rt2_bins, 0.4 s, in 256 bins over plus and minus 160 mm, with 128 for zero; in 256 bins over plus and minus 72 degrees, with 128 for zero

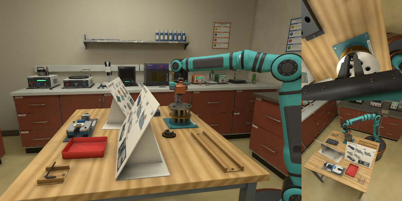R 510 -508 987, 0 0 -100, -99 16 0, 12. Base. Camera 869 603 1262, -15 -96 -23, -99 16 0

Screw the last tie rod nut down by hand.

0 128 128 128 127 128 49 255 128 128 128
